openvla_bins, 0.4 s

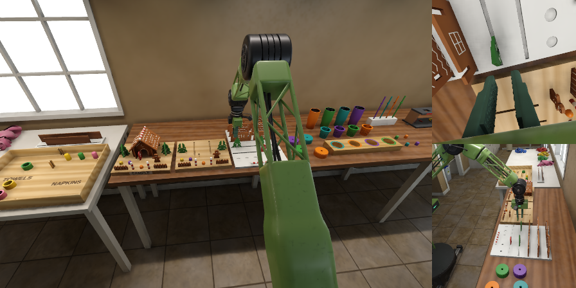R 113 -48 1175, 0 81 59, 11 59 -80, 22. Base. Camera 757, 0 -80 -60

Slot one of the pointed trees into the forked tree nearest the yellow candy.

152 130 141 128 128 128 53 128 128 128
